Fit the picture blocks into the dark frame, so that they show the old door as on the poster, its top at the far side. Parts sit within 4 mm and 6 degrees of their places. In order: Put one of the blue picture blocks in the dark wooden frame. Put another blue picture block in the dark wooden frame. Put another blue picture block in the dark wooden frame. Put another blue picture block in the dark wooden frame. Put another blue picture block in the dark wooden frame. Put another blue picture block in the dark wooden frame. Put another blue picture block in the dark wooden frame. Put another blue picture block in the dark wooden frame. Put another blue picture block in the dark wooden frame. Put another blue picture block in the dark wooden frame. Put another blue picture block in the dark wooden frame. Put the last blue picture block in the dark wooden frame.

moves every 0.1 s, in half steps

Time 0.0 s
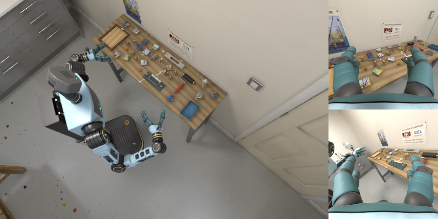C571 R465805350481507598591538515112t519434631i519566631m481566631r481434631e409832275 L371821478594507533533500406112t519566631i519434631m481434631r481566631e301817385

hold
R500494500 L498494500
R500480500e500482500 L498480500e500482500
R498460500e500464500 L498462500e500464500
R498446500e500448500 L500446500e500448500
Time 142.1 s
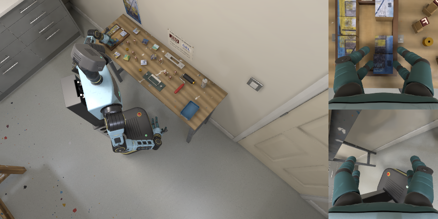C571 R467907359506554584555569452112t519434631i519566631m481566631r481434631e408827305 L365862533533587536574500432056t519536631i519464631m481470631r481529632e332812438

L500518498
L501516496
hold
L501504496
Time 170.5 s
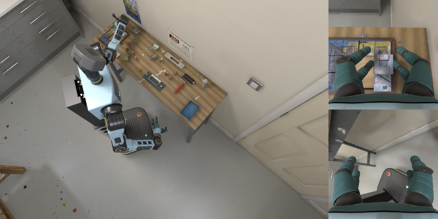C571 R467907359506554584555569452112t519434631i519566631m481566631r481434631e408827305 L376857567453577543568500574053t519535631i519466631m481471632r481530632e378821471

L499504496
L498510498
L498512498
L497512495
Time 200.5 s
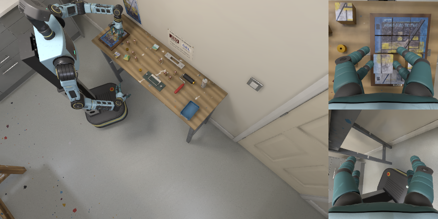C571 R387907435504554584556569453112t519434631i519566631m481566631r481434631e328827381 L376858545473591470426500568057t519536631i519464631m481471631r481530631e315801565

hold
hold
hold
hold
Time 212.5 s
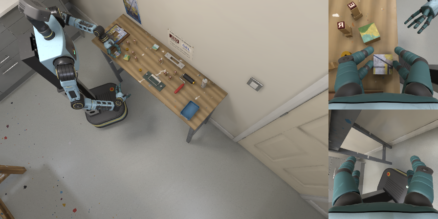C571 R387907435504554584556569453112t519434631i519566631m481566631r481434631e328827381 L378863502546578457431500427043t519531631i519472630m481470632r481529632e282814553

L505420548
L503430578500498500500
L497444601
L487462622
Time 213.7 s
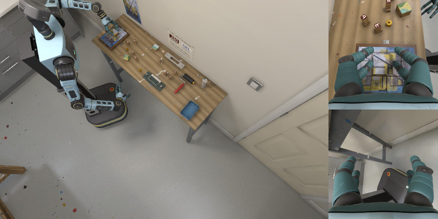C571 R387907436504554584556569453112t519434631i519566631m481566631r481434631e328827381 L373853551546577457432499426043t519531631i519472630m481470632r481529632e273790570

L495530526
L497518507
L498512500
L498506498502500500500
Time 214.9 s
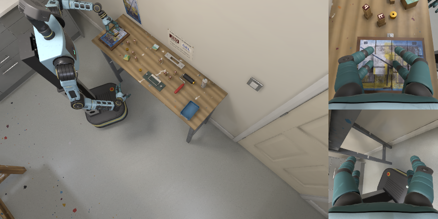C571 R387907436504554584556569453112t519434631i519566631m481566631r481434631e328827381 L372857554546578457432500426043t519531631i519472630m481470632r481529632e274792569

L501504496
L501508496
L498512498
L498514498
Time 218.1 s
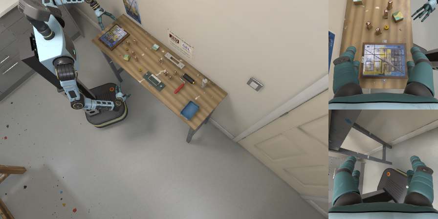C571 R387907435504554584556569453112t519434631i519566631m481566631r481434631e328827381 L365833554547578458432500426112t519566631i519434631m481434631r481566631e264785567

L498496500
hold
hold
hold
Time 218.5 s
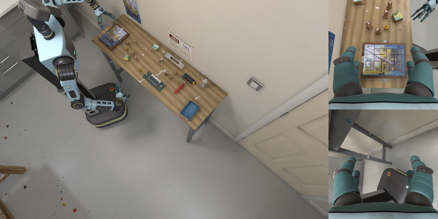C571 R387907436504554584556569453112t519434631i519566631m481566631r481434631e328827381 L365832554546578457432500426112t519566631i519434631m481434631r481566631e264785567

hold
L498500498
hold
hold
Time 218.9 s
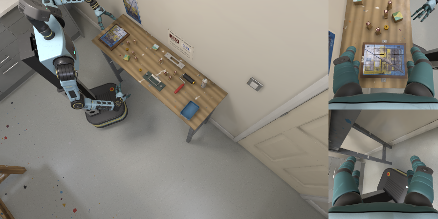C571 R387907436504554584556569453112t519434631i519566631m481566631r481434631e328827381 L365832554546578457432500426112t519566631i519434631m481434631r481566631e264785567

hold
hold
hold
hold
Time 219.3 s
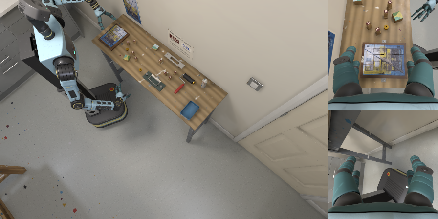C571 R387907435504554584556569453112t519434631i519566631m481566631r481434631e328827381 L365832554546578457432500426112t519566631i519434631m481434631r481566631e264785567

hold
hold
hold
hold
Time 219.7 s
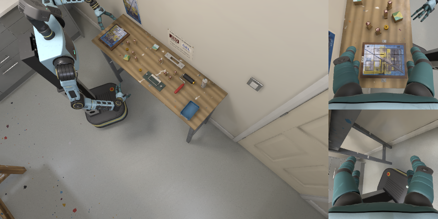C571 R387907435504554584556569453112t519434631i519566631m481566631r481434631e328827381 L365832554546578457432500426112t519566631i519434631m481434631r481566631e264785567

done
